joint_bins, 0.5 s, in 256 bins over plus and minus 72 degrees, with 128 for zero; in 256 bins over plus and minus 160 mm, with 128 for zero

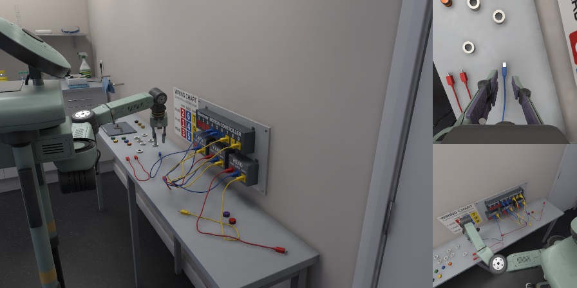R joints -86 101 84 72 95 92 116, 638 525 94, 6 26 -96, 98 -21 0, 28. Torso joints 597. Base. Camera 212 -1123 678, 39 86 -34, 91 -41 1

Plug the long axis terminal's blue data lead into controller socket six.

126 121 134 133 133 121 127 59 128 128 128 128
